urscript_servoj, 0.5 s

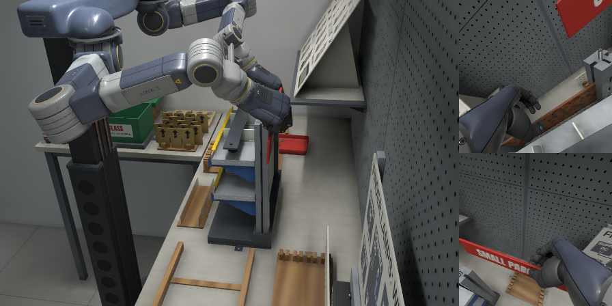R joints 76 88 -72 83 106 -67 14, 533 -348 474, 0 47 -88, 100 0 0, 0, tips 15 40 124, 24 53 125, 6 53 126, -10 43 56, -22 42 51. L joints 18 95 -98 103 55 -80 92, 483 5 350, 1 0 -100, -100 0 -1, 24, tips 15 -28 124, 24 -66 125, 6 -66 125, -10 -40 66, -21 -39 59. Torso joints 831. Base. Camera 617 -1228 912, -18 85 -50, 98 18 -4
servoj([1.3260, 1.5400, -1.2503, 1.4449, 1.8415, -1.1702, 0.2494]) # right
rq_move(255) # right
set_thumb([0.015, 0.040, 0.124]) # right
set_index([0.024, 0.053, 0.125]) # right
set_middle([0.006, 0.053, 0.126]) # right
set_ring([-0.010, 0.043, 0.056]) # right
set_little([-0.022, 0.042, 0.051]) # right
servoj([0.3067, 1.6593, -1.7027, 1.8034, 0.9590, -1.3981, 1.5994]) # left
rq_move(193) # left
set_thumb([0.015, -0.028, 0.124]) # left
set_index([0.024, -0.066, 0.125]) # left
set_middle([0.006, -0.066, 0.125]) # left
set_ring([-0.010, -0.040, 0.066]) # left
set_little([-0.021, -0.039, 0.059]) # left
set_torso([0.831])
set_base([0.000, 0.000, 0.0000])

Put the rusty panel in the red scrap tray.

servoj([1.3256, 1.5400, -1.2500, 1.4447, 1.8419, -1.1700, 0.2502]) # right
set_thumb([0.023, 0.084, 0.095]) # right
set_index([0.018, 0.031, 0.112]) # right
set_middle([0.004, 0.028, 0.109]) # right
set_ring([-0.011, 0.043, 0.056]) # right
set_little([-0.021, 0.041, 0.052]) # right
servoj([0.2972, 1.6131, -1.7429, 1.7921, 0.9033, -1.3850, 1.6264]) # left
rq_move(192) # left
set_thumb([0.015, -0.027, 0.124]) # left
set_index([0.023, -0.067, 0.125]) # left
set_little([-0.021, -0.039, 0.058]) # left
